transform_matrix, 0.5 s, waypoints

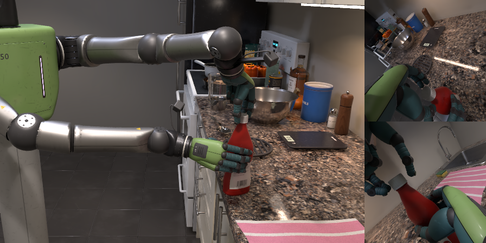R 704 313 121, 34 90 -28, 94 -31 14, 42, tips 15 18 124, 21 76 125, 4 75 125, -12 72 121, -27 88 110. L 701 310 224, 0 0 -100, 23 -97 0, 45, tips 15 -16 124, 23 -77 125, 6 -76 125, -10 -40 66, -21 -39 60. Camera 1197 -466 510, -64 70 -32, 73 68 3
right matrix: -0.040 0.939 0.341 0.704 0.311 -0.313 0.897 0.313 0.949 0.142 -0.280 0.121; gripper: 0.042; thumb: 0.015 0.018 0.124; index: 0.021 0.076 0.125; middle: 0.004 0.075 0.125; ring: -0.012 0.072 0.121; little: -0.027 0.088 0.110
left matrix: 0.973 0.232 0.001 0.701 0.232 -0.973 0.005 0.310 0.002 -0.004 -1.000 0.224; gripper: 0.045; thumb: 0.015 -0.016 0.124; index: 0.023 -0.077 0.125; middle: 0.006 -0.076 0.125; ring: -0.010 -0.040 0.066; little: -0.021 -0.039 0.060

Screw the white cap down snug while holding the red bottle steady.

right matrix: -0.039 0.939 0.341 0.704 0.312 -0.312 0.897 0.314 0.949 0.142 -0.281 0.120; gripper: 0.028; thumb: 0.015 0.051 0.114; index: 0.020 0.057 0.121; middle: 0.004 0.063 0.122; ring: -0.012 0.067 0.120
left matrix: 0.973 0.229 0.000 0.703 0.229 -0.973 0.005 0.311 0.001 -0.005 -1.000 0.225; gripper: 0.036; thumb: 0.015 -0.021 0.124; index: 0.023 -0.073 0.125; middle: 0.007 -0.073 0.125; little: -0.021 -0.039 0.059
